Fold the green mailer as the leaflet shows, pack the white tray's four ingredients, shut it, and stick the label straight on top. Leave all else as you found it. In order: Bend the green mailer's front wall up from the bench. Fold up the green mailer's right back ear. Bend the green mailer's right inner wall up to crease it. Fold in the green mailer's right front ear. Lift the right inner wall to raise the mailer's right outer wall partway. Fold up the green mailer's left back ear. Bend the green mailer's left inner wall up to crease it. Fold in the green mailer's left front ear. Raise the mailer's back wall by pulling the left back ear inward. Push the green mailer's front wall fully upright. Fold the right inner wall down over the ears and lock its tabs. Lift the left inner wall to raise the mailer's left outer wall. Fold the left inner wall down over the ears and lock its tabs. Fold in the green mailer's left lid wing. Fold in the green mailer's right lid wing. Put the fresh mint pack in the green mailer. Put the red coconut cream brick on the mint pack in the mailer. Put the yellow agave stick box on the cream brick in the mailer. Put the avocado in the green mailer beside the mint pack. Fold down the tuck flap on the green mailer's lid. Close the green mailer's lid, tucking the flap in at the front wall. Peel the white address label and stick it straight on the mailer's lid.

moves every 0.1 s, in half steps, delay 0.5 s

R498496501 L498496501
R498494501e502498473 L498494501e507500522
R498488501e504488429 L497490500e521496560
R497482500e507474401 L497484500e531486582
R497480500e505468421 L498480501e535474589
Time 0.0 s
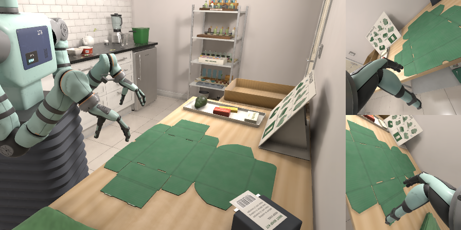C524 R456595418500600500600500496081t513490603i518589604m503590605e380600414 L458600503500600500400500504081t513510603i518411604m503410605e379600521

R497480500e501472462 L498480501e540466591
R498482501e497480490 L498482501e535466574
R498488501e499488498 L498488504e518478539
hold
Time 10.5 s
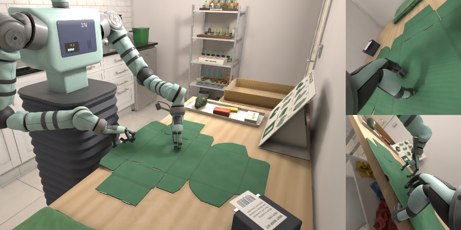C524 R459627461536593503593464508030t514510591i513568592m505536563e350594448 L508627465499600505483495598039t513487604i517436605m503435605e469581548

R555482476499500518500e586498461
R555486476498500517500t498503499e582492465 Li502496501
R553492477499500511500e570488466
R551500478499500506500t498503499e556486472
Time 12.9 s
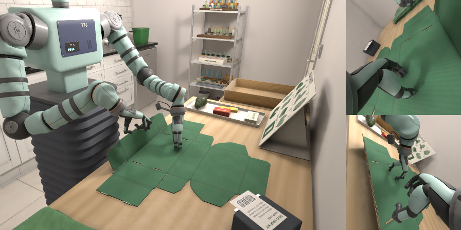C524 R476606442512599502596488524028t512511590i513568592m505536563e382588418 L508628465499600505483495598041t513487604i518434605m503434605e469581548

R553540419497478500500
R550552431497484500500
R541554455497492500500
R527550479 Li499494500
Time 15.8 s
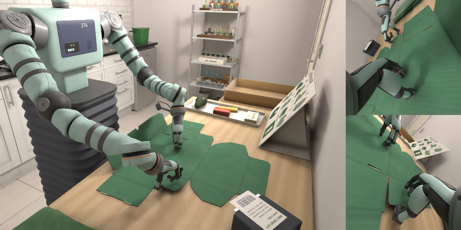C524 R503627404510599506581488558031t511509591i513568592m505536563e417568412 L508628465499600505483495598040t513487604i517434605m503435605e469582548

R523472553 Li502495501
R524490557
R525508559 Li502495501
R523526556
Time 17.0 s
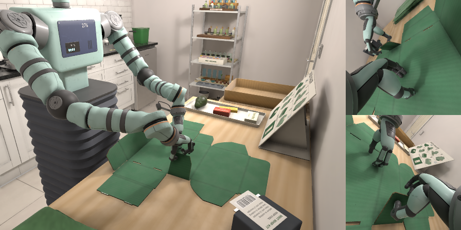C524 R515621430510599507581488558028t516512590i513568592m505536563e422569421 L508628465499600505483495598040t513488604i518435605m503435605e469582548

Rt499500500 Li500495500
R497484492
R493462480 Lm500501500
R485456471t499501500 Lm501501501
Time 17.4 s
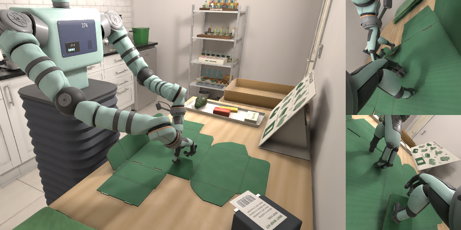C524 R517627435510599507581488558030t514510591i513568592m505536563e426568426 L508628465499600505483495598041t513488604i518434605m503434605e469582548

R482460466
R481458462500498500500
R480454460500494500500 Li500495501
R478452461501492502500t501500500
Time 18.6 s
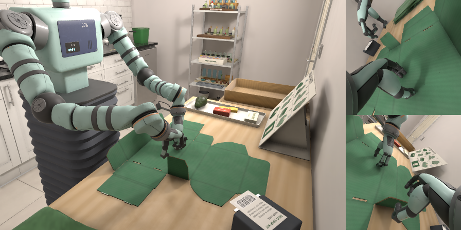C524 R503608415510599507575488565029t513511591i513568592m505536563e412569409 L508627465499600505483495598040t513488604i518435606m503434605e469582548

R426542463500478503500
R428542465500480503500 Li500494500
R434540470500482503500
R458524482498488501500 Lm500499500
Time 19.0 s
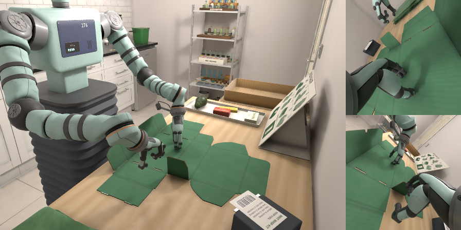C524 R486612403509599508565488575029t513511591i513568592m505536563e400571402 L508627465499600505483495598040t513488604i518435606m503435605e469582548

hold
Li501494500
hold
hold
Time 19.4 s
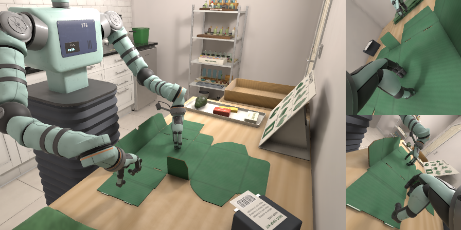C524 R470621396506599509553489584029t513511591i513568592m505536563e392572400 L508628465499600505483495598040t513488604i517435605m504435605e469582548

Lm499499501
R501498502 Li501495501
hold
R501498502
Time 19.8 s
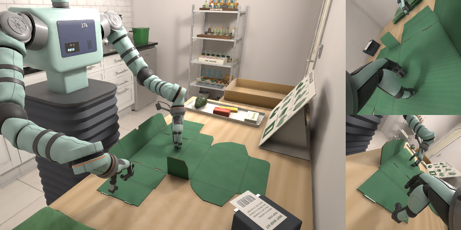C524 R468622395506599509552489585029t513511591i513568592m505536563e392572400 L508628465499600505483495598040t513488604i518434605m504435605e469582548

Lm499498501
hold
Li501494501
R493514498500498500500
R481542492500494500500
R480548490 Lm500498501
R489536496498498501500 Li502495501
R501520504
R506506511
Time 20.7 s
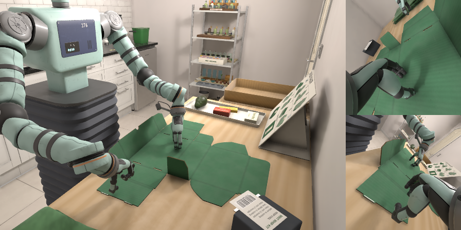C524 R469623395506599509552489585029t513511591i513568592m505536563e392573400 L508628465499600505483495598040t513488604i517434605m503435605e469582548

R507504515
R507502515
R504498512
R500492507
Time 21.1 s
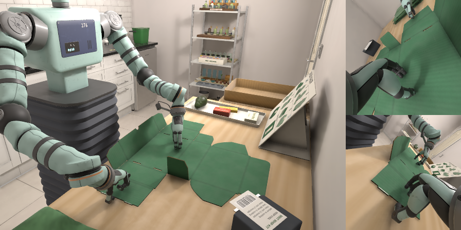C524 R465631393506599509549490586029t513511591i513568592m505536563e393574402 L508628465499600505483495598040t513488604i518434605m503435605e469582548

R502482506
R502474506t501502499 Lm499497501
R503466510t500502499
R505460514t500503499
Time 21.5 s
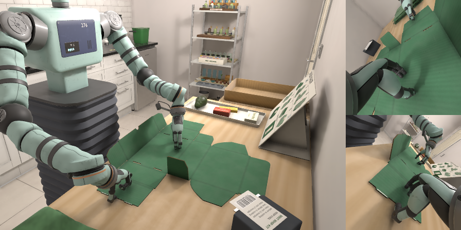C524 R467631396505600508549491586030t513510591i513568592m505536563e393574403 L508627465499600505483495598040t513488604i518434606m504435605e469582548

R509456521 Li501493500
R512454529 Lm500497501
R515454536
R521458544t501504498
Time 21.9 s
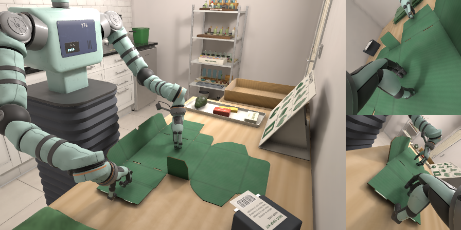C524 R467628396505600508549490586030t513509591i513568592m505536563e391574401 L508627465499600505483495598040t513488604i518435606m503435605e469582548

R523468550 Lm500496501
R524478555t500504498
R523492553 Li501494501m501497501
R520506545
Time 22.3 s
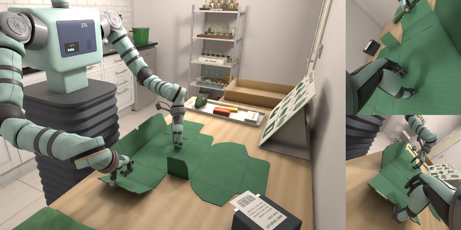C524 R468619399505600508549491586030t513509591i513568592m505536563e390573399 L508628465499600505483494598040t513488604i518435605m503435605e469582548

R514512532t500499500 Li501495501
R508512517
R498508494t500496501 Li501496500m500499501
R487504470t500495501 Li500497500m500500501
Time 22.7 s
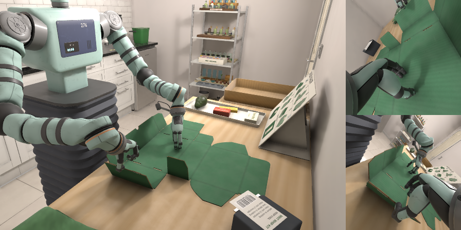C524 R473612409505600507549491587026t513513590i513568592m505536563e392573400 L508628466499600505483495598041t513488604i518433605m503434605e469582548

R479500456501504502500t500494502
R476498455498514504500t500494501 Li500497500
R459494463495524504500 Lm500499501
R429492474497532502500t500499500e407512494
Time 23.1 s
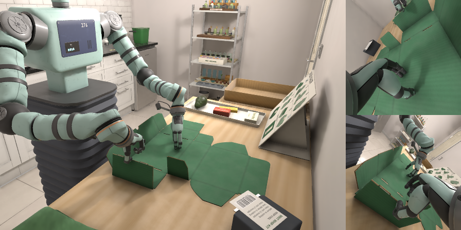C524 R475612415505600507549491587024t513516589i513568592m505536563e393573401 L508627466499600505483495598042t513488604i518432606m503432605e469582548

R409504490497538502500t500501500e384520506
R403522512497538502500t500502500e377524524
R405536530498538501500e381526541 Lm501498501
R409542542500536503500e384524556 Lm501498501
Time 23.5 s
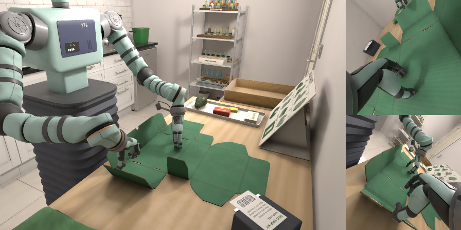C524 R470612406504600506556493583030t513510591i513568592m505536563e385572398 L508628465499600505483495598040t513488604i518435605m503435605e469582548

R414540556500534503500e396522568 Li500496501
R420532569498530504500e406518578
R431522568498524507500e423512574
R449514555499518506500
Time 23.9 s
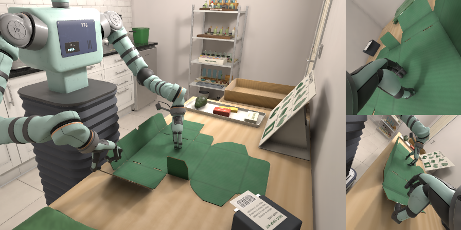C524 R450615405504600502577496564029t513510591i513568592m505536563e359577403 L508628465499600505483495598040t513488604i518434605m503435605e469581548

R470510536500512503500
R489504516
hold
hold
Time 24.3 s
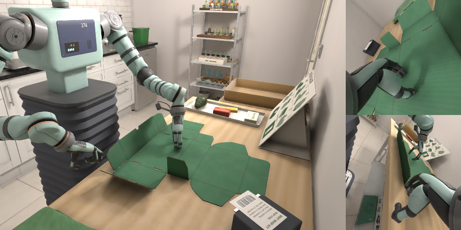C524 R432623418502600500590498543029t513511591i513568592m505536563e338581419 L508627465499600505483495598041t513488604i518434605m504434605e469581548

hold
hold
Li501497500
hold
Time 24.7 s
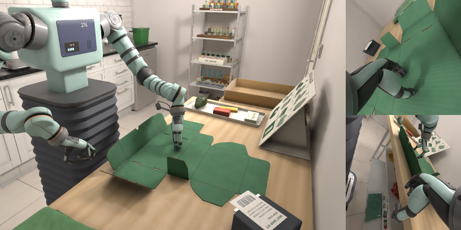C524 R426625424500600499593500536029t513511591i513568592m505536563e334582425 L508627466499600505483495598041t513488604i518434606m504434605e469581548

hold
Lm500499501
Rt501497503i499506502m500501503
Rt501486509i500519504m499510520
Rt501474508i503533501m498539534
Rt500466499i504532497m498566525
Rt499471491i505521495m499564507 Lm499499501
Ri503511495
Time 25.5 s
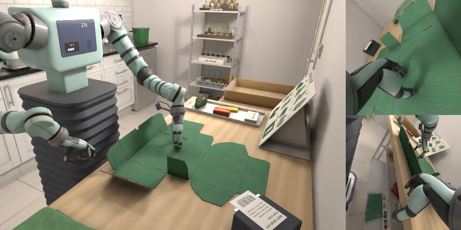C524 R426625424500600500593500536029t513511591i513568592m505537563e334582425 L508628465499600505483495598041t513488604i518434605m504434605e469581548

Rt499493493 Li500498501
hold
R504502499500502500500t500499498
R522514496500510500500i500501500
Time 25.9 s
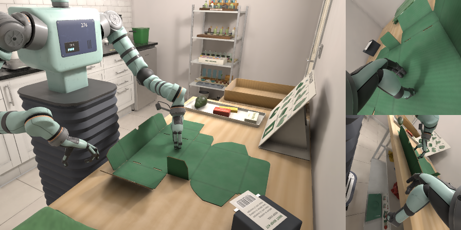C524 R426625424500600500593500536081t514481599i516602593m503584599e334582425 L508628465499600505483495598041t513488604i518434605m504434605e469581548

R540524492500516500500 Li501497500
R541520491500514500500
R537508489500508500500
R541500484e541514491
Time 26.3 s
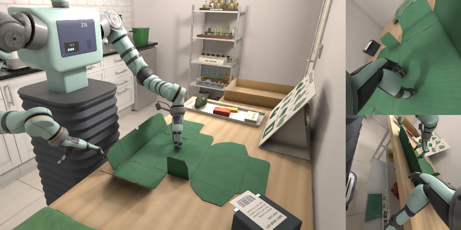C524 R426625424500600500593500536081t513469590i518609590m503610591e334582425 L508627465499600505483495598040t513488604i517434606m503434605e469581548

R550496479e551514484 Li502498500
R557486486500496500500m500501500e557510476
R562476495498490501500
R564474504498482501500 Lm500499501
